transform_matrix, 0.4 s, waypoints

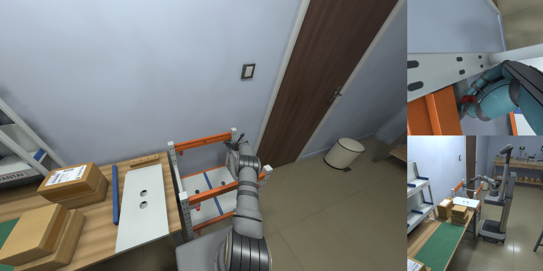R 685 -288 21, 92 35 -17, 0 -43 -91, 12, tips 12 27 105, 17 51 105, 3 51 105. Base. Camera 20 130 711, 74 -25 -63, -33 -94 0
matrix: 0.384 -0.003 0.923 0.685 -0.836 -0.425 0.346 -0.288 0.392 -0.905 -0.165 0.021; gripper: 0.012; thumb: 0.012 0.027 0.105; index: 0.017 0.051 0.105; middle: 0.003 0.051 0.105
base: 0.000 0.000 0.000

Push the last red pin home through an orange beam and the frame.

matrix: 0.384 0.002 0.923 0.685 -0.835 -0.426 0.348 -0.287 0.394 -0.905 -0.162 0.020; gripper: 0.014; thumb: 0.012 0.026 0.105; index: 0.017 0.052 0.105; middle: 0.003 0.052 0.105
